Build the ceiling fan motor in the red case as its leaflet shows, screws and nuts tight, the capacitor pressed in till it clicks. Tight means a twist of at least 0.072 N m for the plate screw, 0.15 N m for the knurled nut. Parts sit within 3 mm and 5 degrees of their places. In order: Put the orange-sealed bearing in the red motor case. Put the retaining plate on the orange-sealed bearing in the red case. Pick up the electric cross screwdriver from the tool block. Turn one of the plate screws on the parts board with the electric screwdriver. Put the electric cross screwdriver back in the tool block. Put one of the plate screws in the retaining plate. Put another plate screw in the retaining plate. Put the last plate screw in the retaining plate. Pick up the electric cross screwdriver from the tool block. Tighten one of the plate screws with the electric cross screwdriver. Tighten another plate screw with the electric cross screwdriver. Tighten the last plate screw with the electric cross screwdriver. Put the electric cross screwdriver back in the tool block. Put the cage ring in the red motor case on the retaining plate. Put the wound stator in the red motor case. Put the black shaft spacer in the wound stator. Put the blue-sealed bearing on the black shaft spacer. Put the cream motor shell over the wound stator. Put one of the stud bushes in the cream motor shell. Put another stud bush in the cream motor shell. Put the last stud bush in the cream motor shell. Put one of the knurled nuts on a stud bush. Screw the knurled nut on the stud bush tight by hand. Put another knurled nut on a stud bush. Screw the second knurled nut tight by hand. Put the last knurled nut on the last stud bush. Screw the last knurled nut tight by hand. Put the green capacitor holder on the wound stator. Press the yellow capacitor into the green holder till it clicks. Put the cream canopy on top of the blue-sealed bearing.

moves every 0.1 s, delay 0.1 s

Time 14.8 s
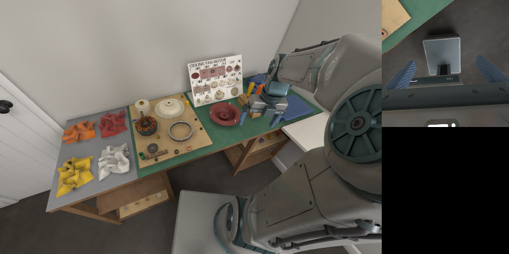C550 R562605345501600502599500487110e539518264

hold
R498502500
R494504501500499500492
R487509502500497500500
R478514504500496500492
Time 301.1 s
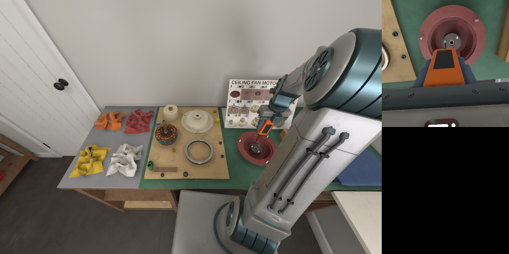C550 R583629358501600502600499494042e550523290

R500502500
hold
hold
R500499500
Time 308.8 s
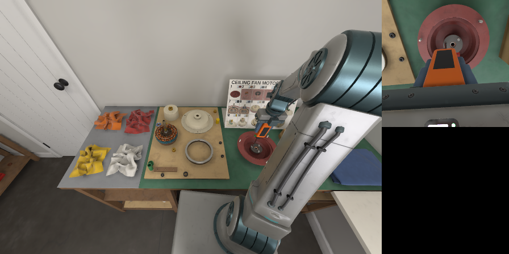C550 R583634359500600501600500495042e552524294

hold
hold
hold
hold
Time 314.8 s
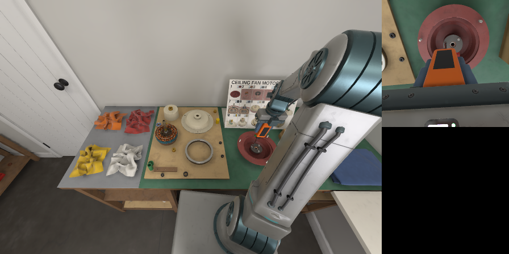C550 R583634358500600501600500495042e552524294

hold
hold
R500505500
R500506500
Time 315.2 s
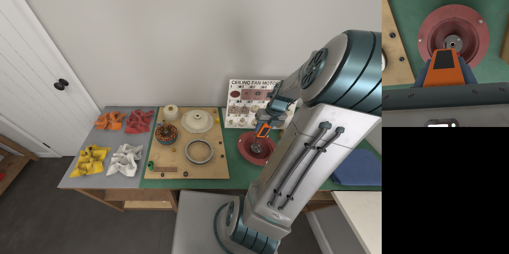C550 R583634359500600501600500495042e552524294

R500506500
hold
hold
hold
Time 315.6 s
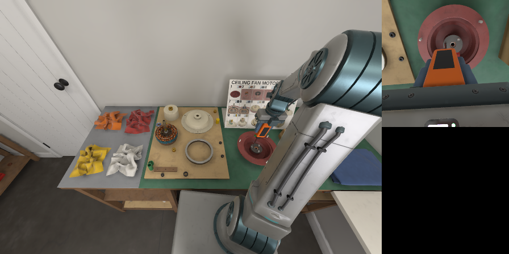C550 R583634359501600501600500495042e552524294

hold
R500507500
hold
hold
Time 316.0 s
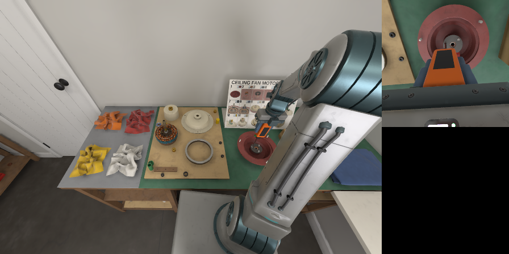C550 R583634359501600501600499495042e552524294

R501506500
hold
R500507500
hold
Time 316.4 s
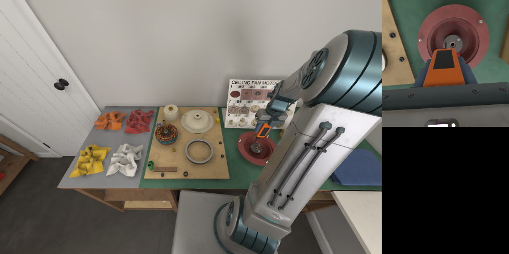C550 R583634358500600502600500495042e552524294

hold
hold
hold
hold
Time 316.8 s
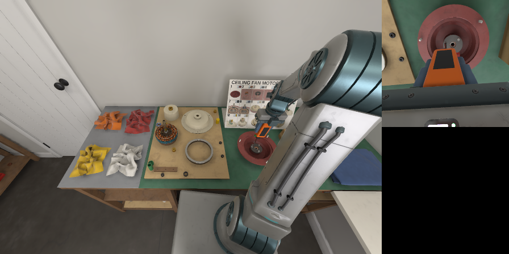C550 R583634359501600501600499495042e552524294

hold
hold
hold
hold
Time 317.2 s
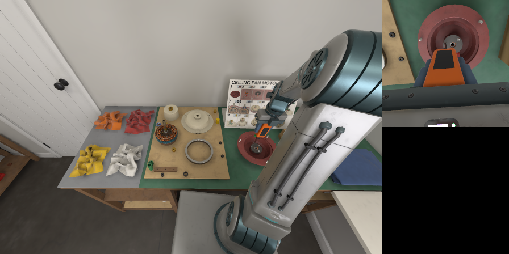C550 R583634359501600501600500496042e552524294

hold
hold
hold
hold
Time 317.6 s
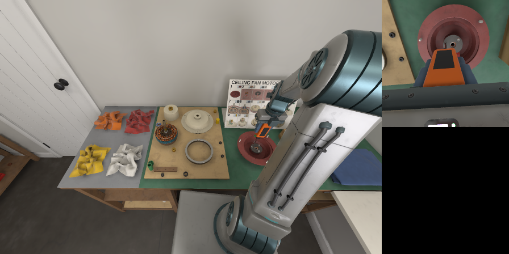C550 R583634359501600501600500496042e552524294

hold
R500506500500500500500
hold
hold
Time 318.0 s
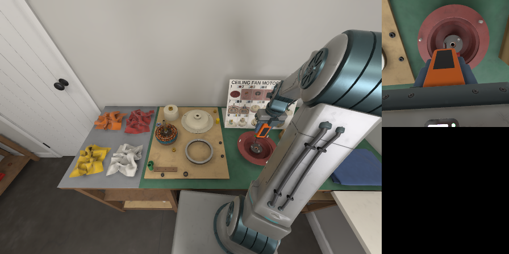C550 R583634359501600501600500496042e552524294

hold
hold
hold
R501500501500500500500
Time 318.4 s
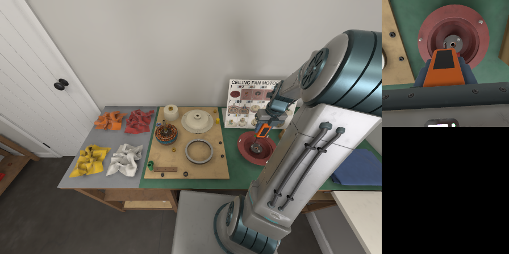C550 R583634358500600502600500496042e552524294

hold
hold
hold
hold
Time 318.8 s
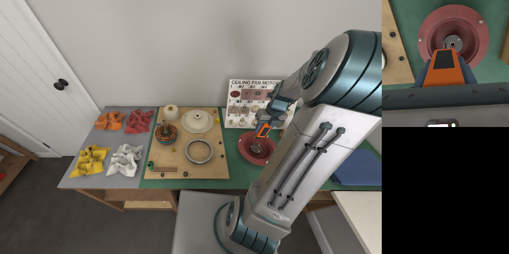C550 R583634358500600501600500496042e552524294

hold
hold
R500497501
R500494501
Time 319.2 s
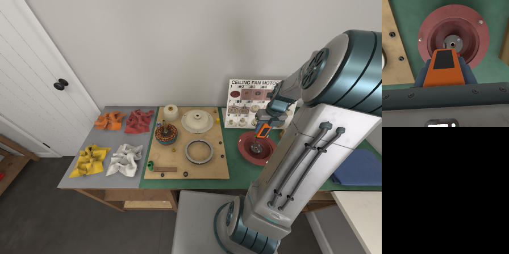C550 R583634358500600501600500497042e552524294

R500489500
R501484500
R501483497
R503486496
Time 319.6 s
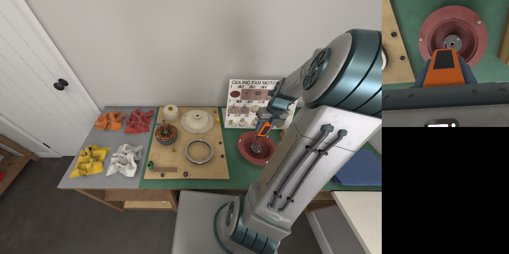C550 R583631358500600502600500496042e551523292

R507490492
R510494489500501500500
R512498487
R511500487
